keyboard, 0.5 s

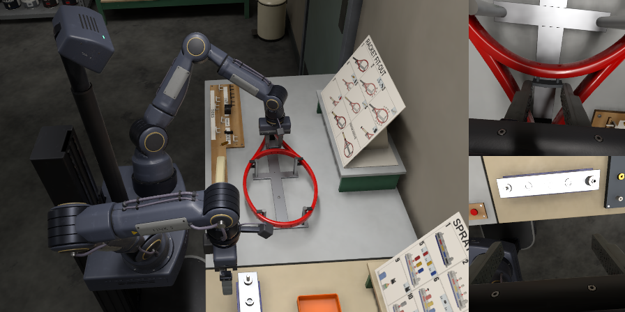R -44 886 513, 0 100 0, 5 0 -100, 110. L 115 1152 1175, 0 100 1, -100 0 -5, 35. Base. Camera 1231, -2 72 70, 100 3 0

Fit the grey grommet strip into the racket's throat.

L> r1 s8 x34
